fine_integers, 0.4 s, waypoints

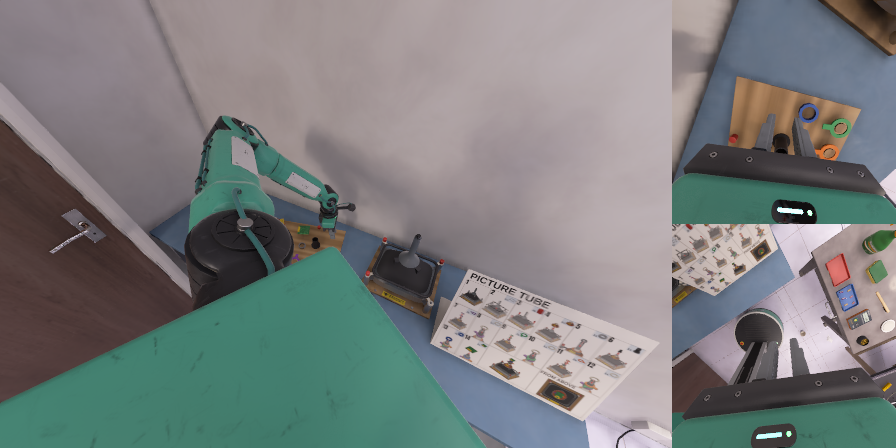R 454 -291 539, 1 0 -100, 17 -99 0, 18. L 412 623 97, 9 -7 -99, -64 -77 0, 26. Base. Head 59 47. Camera 95 70 843, 35 58 -73, 86 -52 0
45400,-29095,53895,31260,2694,104,1793,41220,62295,9742,29199,-10521,1603,2554,0,0,0,10296,8194

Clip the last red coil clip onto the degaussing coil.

45396,-29040,53907,31252,2694,101,1793,40484,75321,5835,28425,-11678,2279,2554,1,1,2,10269,8194
